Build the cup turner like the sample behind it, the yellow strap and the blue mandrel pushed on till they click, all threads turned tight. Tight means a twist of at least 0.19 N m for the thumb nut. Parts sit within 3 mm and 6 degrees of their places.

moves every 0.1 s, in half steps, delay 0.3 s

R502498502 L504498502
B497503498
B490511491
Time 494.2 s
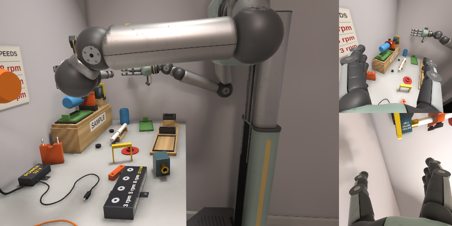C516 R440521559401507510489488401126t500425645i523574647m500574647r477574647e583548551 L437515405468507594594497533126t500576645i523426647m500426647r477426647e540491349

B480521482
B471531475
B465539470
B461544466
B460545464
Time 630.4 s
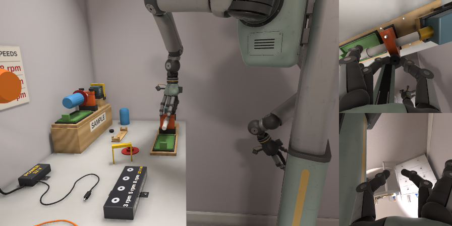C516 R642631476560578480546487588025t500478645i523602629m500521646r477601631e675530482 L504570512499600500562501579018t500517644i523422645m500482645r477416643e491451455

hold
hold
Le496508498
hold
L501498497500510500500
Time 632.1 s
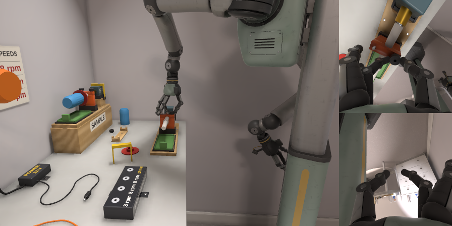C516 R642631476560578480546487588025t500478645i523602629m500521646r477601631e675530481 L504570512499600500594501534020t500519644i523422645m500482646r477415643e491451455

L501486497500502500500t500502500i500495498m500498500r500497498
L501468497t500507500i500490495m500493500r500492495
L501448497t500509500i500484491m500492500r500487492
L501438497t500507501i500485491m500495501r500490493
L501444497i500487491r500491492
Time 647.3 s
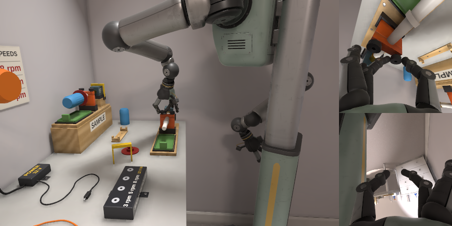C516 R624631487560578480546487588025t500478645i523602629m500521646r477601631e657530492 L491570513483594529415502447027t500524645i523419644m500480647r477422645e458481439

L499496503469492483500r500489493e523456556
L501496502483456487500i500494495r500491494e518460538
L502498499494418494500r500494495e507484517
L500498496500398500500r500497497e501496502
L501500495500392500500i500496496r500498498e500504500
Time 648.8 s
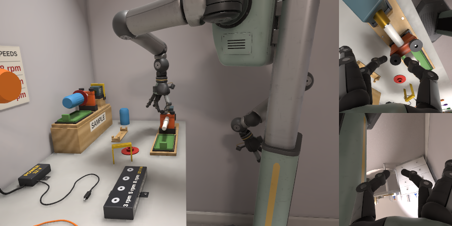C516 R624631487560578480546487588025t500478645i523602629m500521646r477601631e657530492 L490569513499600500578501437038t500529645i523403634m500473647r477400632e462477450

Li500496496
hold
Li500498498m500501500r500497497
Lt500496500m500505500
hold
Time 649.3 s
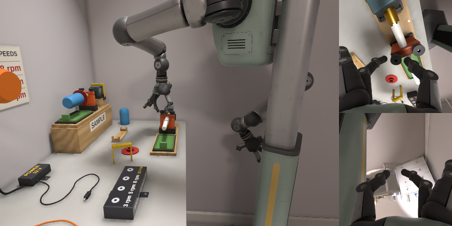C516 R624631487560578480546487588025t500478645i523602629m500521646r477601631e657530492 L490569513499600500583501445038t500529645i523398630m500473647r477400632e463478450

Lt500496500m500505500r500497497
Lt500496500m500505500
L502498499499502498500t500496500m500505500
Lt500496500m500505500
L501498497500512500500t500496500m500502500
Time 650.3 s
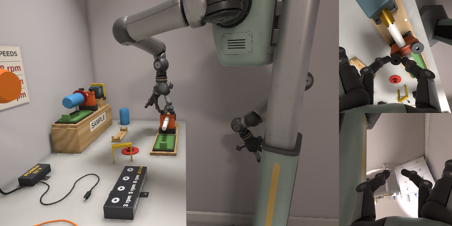C516 R624631487560578480546487588025t500478645i523602629m500521646r477601631e657530492 L490569513500600500568500426021t500521645i523397629m500483646r477401633e462477450

L503498498500620500500t500463477i500506505m500551459r500507505e501466506
L501498497502618499500i500506505r500506504
L501498497500620500500i500507505r500507504
L501498497500620500500t500464478i500504503r500507504e505466513
L502496496500620500500r500507504
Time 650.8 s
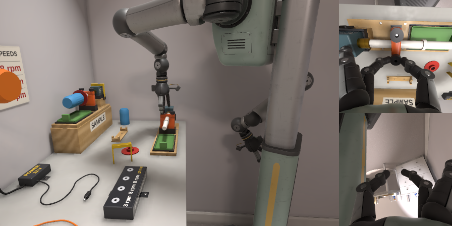C516 R625631487560577480546487588025t500478645i523602629m500521646r477601631e656529491 L491569513500600500466500406018t500519644i523407637m500484645r477409638e463469452

L502498496500618500500r500507503
L502498496500620500500e508462514
L501498497502620499500r500505502
L501498497502620499500
L501498497500618500500
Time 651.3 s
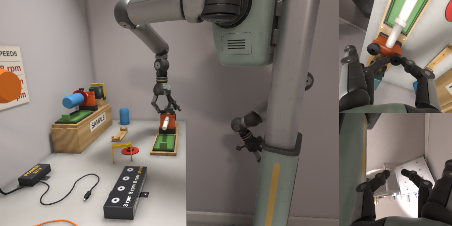C516 R624631487560578480546487588025t500478645i523602629m500521646r477601631e657530492 L491569513500600500401500488018t500519643i523411640m500484645r477419644e464460455

L501498497500618500500e518462519
L501498497500618500500
L502498496502620499500
L502498496502620499500
L500500496502618499500e523466519
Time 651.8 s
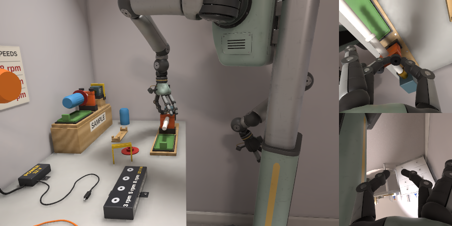C516 R624631487560578480546487588025t500478645i523602629m500521646r477601631e657530492 L491569513500600500445500583018t500519643i523411640m500484646r477422645e468451459

L501500497502618499500
L501498497502616499500
L501498497500612500500e520478514
L501500497500612500500e509492507
L502500499502612499500e496504498
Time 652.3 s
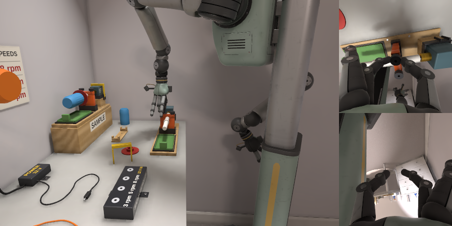C516 R624631487560578480546487588025t500478645i523602629m500521646r477601631e657530492 L490569513500600500550500586018t500519643i523411640m500484646r477422645e474442464

L502498499502614499500e500502500
L501498497502612499500e504498502
L502500496502614499500
L503500498502616499500
L503498498500592500500
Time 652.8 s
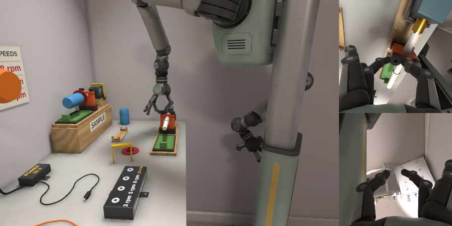C516 R624631487560578480546487588025t500478645i523602629m500521646r477601631e657530492 L490569513499600500599501489018t500519643i523411640m500484645r477422645e475440465

L503500498499546498500
hold
hold
hold
Lt500471485m500543472
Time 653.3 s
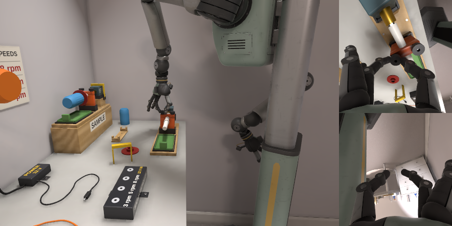C516 R624631487560578480546487588025t500478645i523602629m500521646r477601631e657530492 L490569513499600500580501439018t500519643i523411640m500484645r477422645e480436468

L502498496500498500500t500490496m500517494
Lt500501500m500501500
L502500496500496500500m500501500
L501500497500484500500t500501500m500501500
L501500497500466500500t500501500m500501500
L501500497500432500500t500503500m500499499e466532478
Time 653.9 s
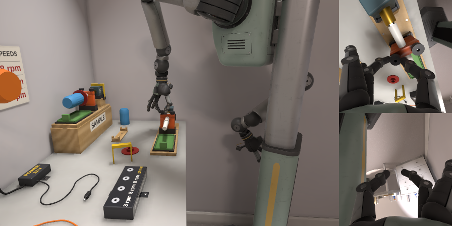C516 R624631487560578480546487588025t500478645i523602629m500521646r477601631e657530492 L490569513499600500580501440022t500521644i523411640m500481646r477422645e480436468

L501498497500400500500t500506500i500496497m500495499r500492496
L500498496500384500500t500506501i500491493m500494499r500486493e452558466
L499498498500382500500t500504501m500494500r500486492e457560467
L499498498500380500500t500501501i500494495m500497501r500487491
L501498497498382501500m500499501r500489492
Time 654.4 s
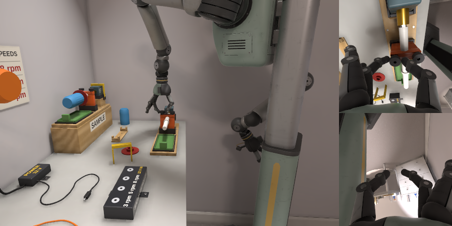C516 R624631487560578480546487588025t500478645i523602629m500521646r477601631e657530492 L491569513500600500600500495029t500525644i523410639m500478646r477418643e471445462

L503498498498382501500i500496497r500491493
L502498499501382502500i500495496m500501500
L500498500501382502500r500498498
L501500497500384500500t500501500i500496497r500497497
L501500497500382500500i500496497
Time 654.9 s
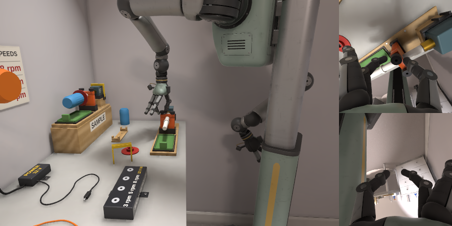C516 R624631487560578480546487588025t500478645i523602629m500521646r477601631e657530492 L491569513500600500549500587035t500527645i523405636m500474647r477399631e465457456

L502498499500382500500i500496497e494524494
L502498499498382501500i500496496
L502498499498382501500e499524498
L502498499500382500500
L500498500500382500500e497522490
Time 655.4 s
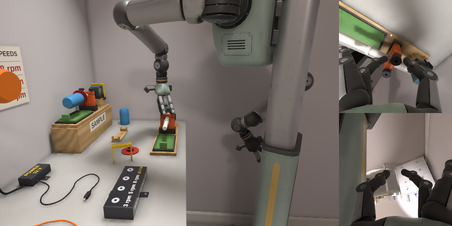C516 R624631487560578480546487588025t500478645i523602629m500521646r477601631e657530492 L491569513500600500444499583035t500527645i523400632m500474647r477400631e463465453

L501500497500380500500e501506502
L502500499500382500500e501502502
L502498499500382500500e500498500
L502498499500382500500e500498500
L502498499500382500500e500498500
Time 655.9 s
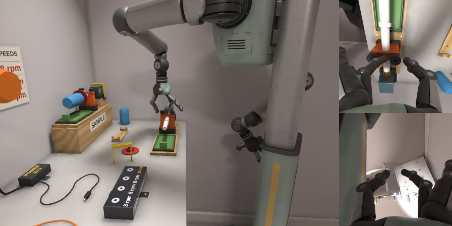C516 R624631487560577480546487588025t500478645i523602629m500521646r477601631e657530492 L491569513500600500401500487036t500527645i523398629m500474647r477400631e463469452

L501500497500380500500e500502500
L499498498500382500500e500500500
L499498498500390500500e500498500
L501498497500430500500
hold
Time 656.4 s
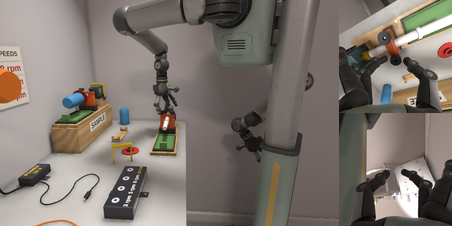C516 R624631487560578480546487588025t500478645i523602629m500521646r477601631e657530492 L491569513500600500467500406036t500527645i523398629m500474647r477400631e463469452

hold
L501500497500500500500
Lt500499500m500502500r500498498
Lt500495500m500505500
L502498499m500505500
Lt500495500m500505500
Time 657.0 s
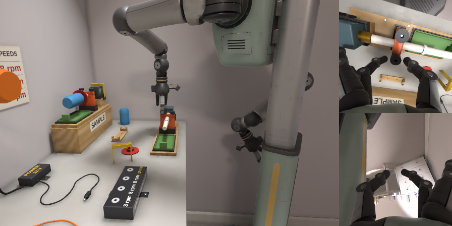C516 R624631487560578480546487588025t500478645i523602629m500521646r477601631e657530492 L490570513500600500508500400035t500527645i523398629m500474647r477400631e463469452

Lt500495500m500505500
L502498499500502500500t500495500m500505500
L502498499500504500500t500501500m500505500
L502498499500514500500t500493497i500501501m500512495r500498498
L501498497500532500500t500477489i500504503m500534481r500501500
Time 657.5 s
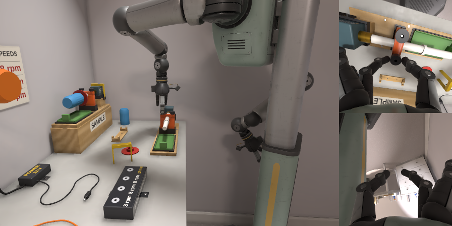C516 R624631487560578480546487588025t500478645i523602629m500521646r477601631e657530492 L491569513500600500508500400023t500522645i523398629m500481647r477400632e463469452

L502498496501568502500t500463479i500506505m500548464r500503502e503478510
L503498498501600502500t500461476i500506505m500550459r500505504
L503496498500614500500i500506505r500504503
L501498497499620498500t500463477i500506505r500503502e508462514
L500498496500618500500i500507504r500502501
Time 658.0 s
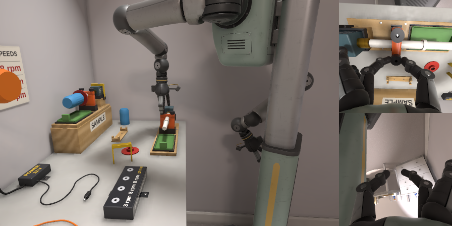C516 R624631487560577480546487588025t500478645i523602629m500521646r477601631e657530492 L491570513499600500471500404018t500520644i523402632m500484646r477406636e463465454

L501498497500620500500i500507504m500551459r500501500
L502498496500618500500i500507504
L501498497500618500500i500507504e514464515
L501498497500620500500
L501498497500618500500i500507503r500496497e521462520
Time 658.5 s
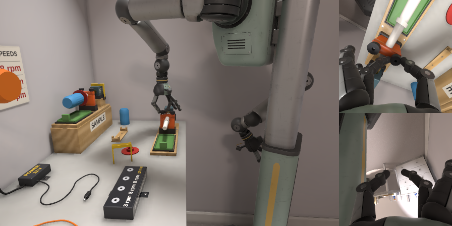C516 R624631487560578480546487588025t500478645i523602629m500521646r477601631e657530492 L491570513499600500401499483018t500519643i523412639m500484646r477415642e466456457

L501498497500618500500i500506503
L500498496500618500500
L502498496502616499500e526464520
L501498497502616499500
L501498497500616500500e521476516
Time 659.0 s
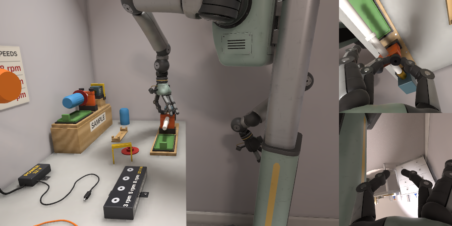C516 R624631487560578480546487588025t500478645i523602629m500521646r477601631e657530492 L491570513499600500441500581018t500519643i523421644m500484646r477416643e471446462

L501498497500614500500e512488509
L501498497502614499500e500500500
L501498497502612499500e499500498
L501498497500614500500e500500500
L501498497500614500500e497504499
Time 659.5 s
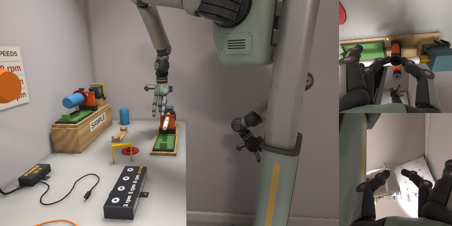C516 R624631487560578480546487588025t500478645i523602629m500521646r477601631e657530492 L491569513499600500543500590018t500519643i523422645m500484646r477416643e475441465

L502498499502614499500e496504498
L502498499502612499500e504496502
L502498499499614498500
L501498497499616498500
L503498498500588500500
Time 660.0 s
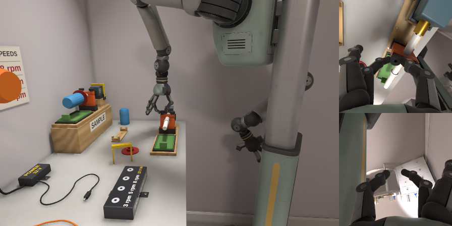C516 R624631487560578480546487588025t500478645i523602629m500521646r477601631e657530492 L490570513499600500600501507018t500519643i523422645m500484645r477416643e475441465

L502498496500540500500
hold
hold
Lt500473486m500540475r500496498
Lt500492497m500514495r500499499
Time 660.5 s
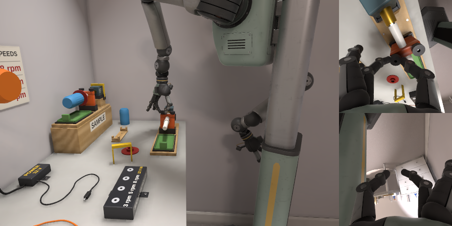C516 R624631487560578480546487588025t500478645i523602629m500521646r477601631e657530492 L491570513499600500580501440018t500519643i523422645m500484645r477416643e480437468

Lt500501500m500500501r500501500
L502498499500498500500r500501501
L502498499500486500500t500501500m500501500
L501500497502466499500m500501499
L501500497502432499500t500504500i500495498m500497499r500498499e461534474
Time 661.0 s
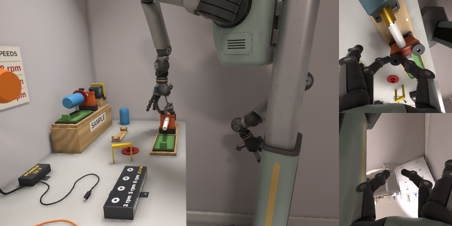C516 R624631487560578480546487588025t500478645i523602629m500521646r477601631e657530492 L490570513499600500580501440022t500520644i523422645m500481647r477417643e480437468

L501498497500400500500t500507500i500488494m500494499r500491494
L498498497500386500500t500507501i500484491m500493500e456558468
L499498498500382500500t500504501i500485491m500495500r500488491
L501498497500382500500t500501501i500488491m500498501r500492494
L502498499501380502500i500491493
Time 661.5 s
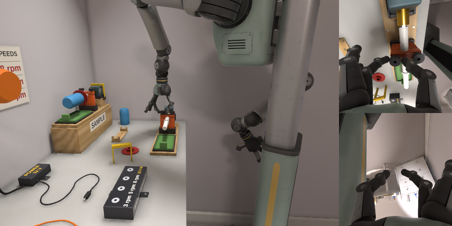C516 R624631487560578480546487588025t500478645i523602629m500521646r477601631e657530492 L491569513499600500600501506033t500526644i523412640m500476646r477410640e471445462

L503498498501380502500i500494495m500501500r500496497
L502498499500382500500r500496497
L499498498500384500500i500499499r500496497
L501500497500382500500r500496496
L502500499500382500500r500496496
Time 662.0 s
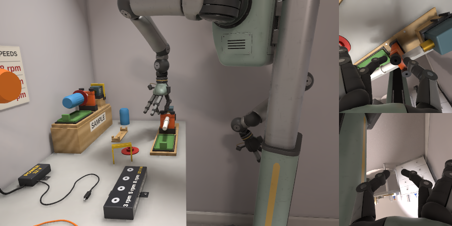C516 R624631487560578480546487588025t500478645i523602629m500521646r477601631e657530492 L491569513499600501549500587036t500527645i523398630m500474647r477403634e465456457

L502498499500382500500i500498498e495524496
L502498499500380500500
L502498499500382500500
L501500497500382500500e498528497
L500498500500382500500e500516500
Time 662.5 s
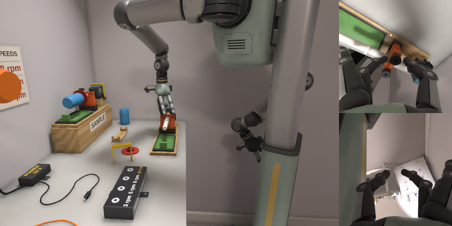C516 R624631487560577480546487588025t500478645i523602629m500521646r477601631e656529492 L491569513499600500444499583035t500527645i523399631m500474646r477398630e463465453

L502498499500384500500e501506502
L502498499500382500500e501504502
L501500497500382500500e501508502
L501498497500380500500e500498500
L501498497500380500500e500494500
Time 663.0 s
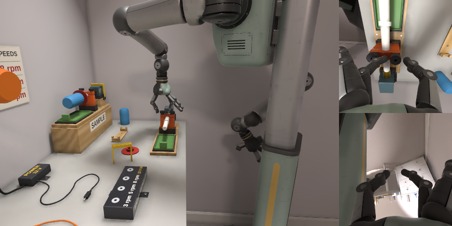C516 R624631487560578480546487588025t500478645i523602629m500521646r477601631e657530492 L491570513499600500403499478035t500527645i523399631m500474646r477398629e463469452

L502498499500382500500e501498502
L502500499500382500500e501500502
L501498497500388500500e500500500
L501498497500430500500
hold
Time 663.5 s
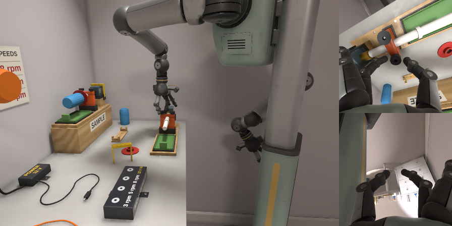C516 R624631487560578480546487588025t500478645i523602629m500521646r477601631e657530492 L491570513499600500466500406035t500527645i523399631m500474646r477398629e463469453

hold
hold
Lt500496500i500498498m500503500
Lt500495500m500505500
L499498498t500495500
Lt500495500i500498498m500504500
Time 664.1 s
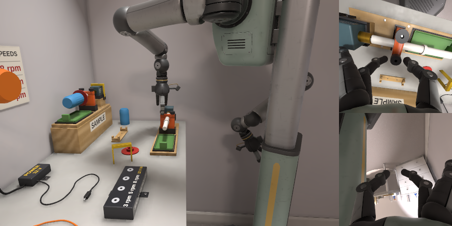C516 R624631487560578480546487588025t500478645i523602629m500521646r477601631e656530492 L491570513499600500507500400032t500526645i523399631m500476646r477398629e463469452

Lt500495500m500505500
L501498497501502502500t500495500
L501498497501514502500t500499500m500501500
L502498499500532500500t500485494i500499499m500523490r500503503e501486502
L502500499500568500500t500471485i500502502m500542474r500505504
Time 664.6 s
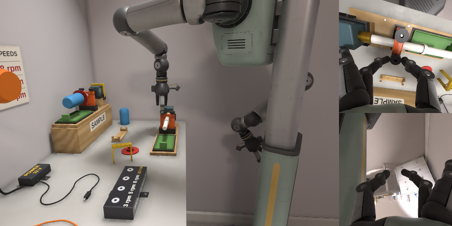C516 R624631487560578480546487588025t500478645i523602629m500521646r477601631e656530492 L490569513499600500507500400023t500521645i523400631m500480647r477398629e463469452

L502498499500602500500t500461475i500505504m500552458r500506505
L502498496500616500500t500465479i500507505m500547466r500506505e504464511
L502498496500616500500t500463477i500507505m500550461r500506505
L502498496500620500500i500507505r500507505
L501498497500618500500i500507504r500507505e511462515
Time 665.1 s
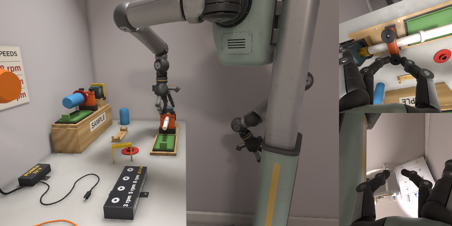C516 R624631487560578480546487588025t500478645i523602629m500521646r477601631e657530492 L491570513499600501442500419018t500518644i523405636m500483645r477403634e464463454

L501498497500618500500i500506504r500507504
L501498497500618500500i500504503r500507504
L500498496500620500500i500505502r500507504
L500498496500618500500i500501500r500507504e520462518
L501498497500616500500
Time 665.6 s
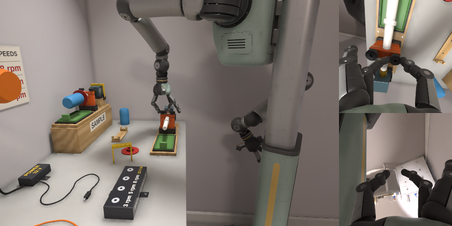C516 R624631487560577480546487588025t500478645i523602629m500521646r477601631e656529492 L491570513500600501401499516018t500518644i523414642m500483645r477413641e466454458

L502498496501618502500t500464478i500503501
L502498496501618502500e527464522
L501498497500620500500
L501498497500616500500i500504502
L499498498500614500500e512488509
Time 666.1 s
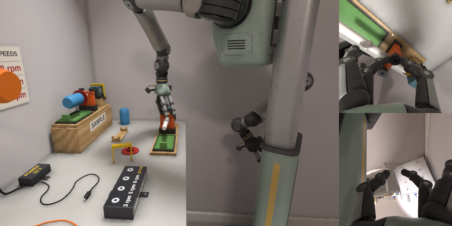C516 R624631487560578480546487588025t500478645i523602629m500521646r477601631e657530492 L490570513499600500481499598018t500518644i523419644m500483645r477420645e472444463

L499498498500614500500e500500500
L499498498502612499500e496504498
L499498498502612499500e500500500
L501498497500614500500e501502502
L501498497500614500500e497506499
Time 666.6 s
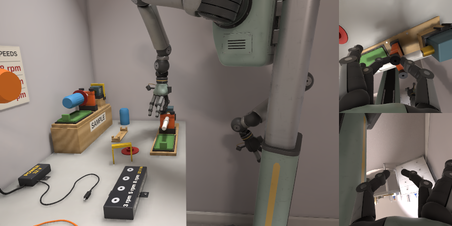C516 R624631487560578480546487588025t500478645i523602629m500521646r477601631e657530492 L490570513499600501576500565018t500518644i523422645m500483645r477420645e475441465

L502498499500614500500e505498504
L501498497500614500500
L501500497499616498500
L501498497499588498500
L502498499500542500500
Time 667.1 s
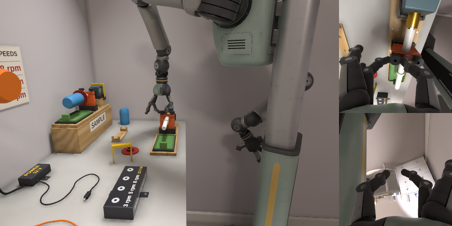C516 R624631487560578480546487588025t500478645i523602629m500521646r477601631e657530492 L490570513499600500597501476018t500518644i523422645m500483645r477420645e477439466

Lt500466480i500501500m500548464r500501500
Lt500471485i500504501m500543473r500503501
Lt500477489i500506502m500536480r500505502
Lt500482492m500529486r500505502
Lt500484493i500500501m500527487r500503501
L501500495t500483493i500497499r500501500
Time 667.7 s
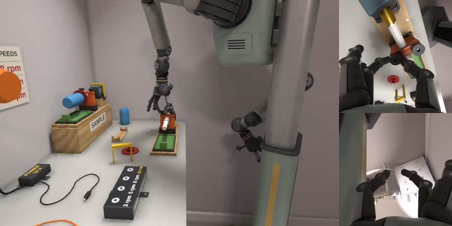C516 R624631487560578480546487588025t500478645i523602629m500521646r477601631e657530492 L490570514498600500580501440018t500518644i523426646m500483646r477423646e480437468

Lm500526488r500498499
hold
Lt500478490i500498499m500532483r500497499
Lt500475488i500498499m500537479
Lt500480491m500529485r500499500
Lt500494498i500501500m500509497r500501500
Lt500501500m500499500
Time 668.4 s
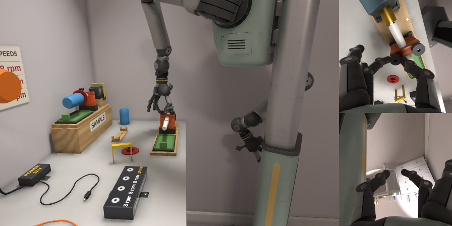C516 R624631487560578480546487588025t500478645i523602629m500521646r477601631e657530492 L490570513499600500580501440020t500519644i523424646m500482646r477424646e480437468

hold
L501500497500496500500t500501500
L499500498502484499500t500501500m500501500e481514488
L499498498502464499500t500504500m500498500e470524481
L501498497500428500500t500506500i500491496m500495500r500490496
L502498499500398500500t500507500i500481490m500494500r500483491e465542476
L502498499500384500500t500504501i500483491r500486492e458554469
L499498498500382500500i500487492m500498501r500487491
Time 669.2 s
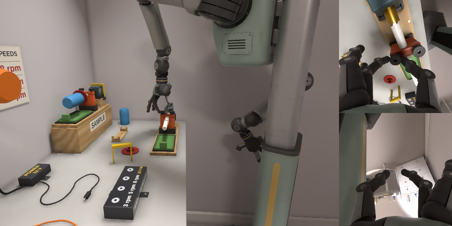C516 R624631487560578480546487588025t500478645i523602629m500521646r477601631e657530492 L490570513499600501590501457026t500523644i523425646m500479646r477424646e475441465

L501498497500382500500i500490492r500488491
L501498497501384502500i500491493
L501498497501380502500r500494495
L502498499500382500500
L502500499500382500500i500498499
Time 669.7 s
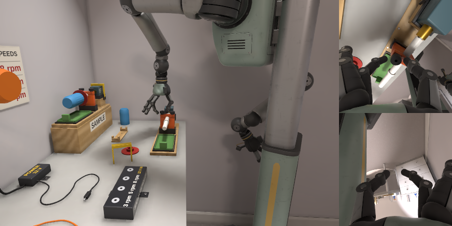C516 R624631487560578480546487588025t500478645i523602629m500521646r477601631e657530492 L490570513500600500581500559036t500528645i523403633m500474647r477402633e467453458

L502500499500380500500r500499499
L502498499500382500500
L502498499500382500500e495524491
L501498497500382500500i500499499
L502498499501382502500e498522497
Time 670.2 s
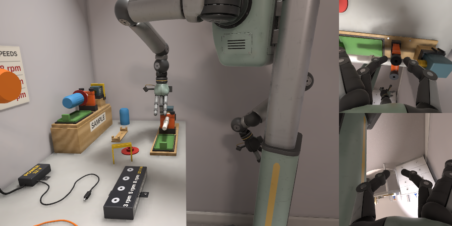C516 R624631487560578480546487588025t500478645i523602629m500521646r477601631e657530492 L490570513499600500483500598036t500528645i523398629m500474647r477398629e463463454

L502500499500382500500
L500498500500382500500
L501500497500382500500e501506502
L501500497500382500500
L502498499500382500500e501500502
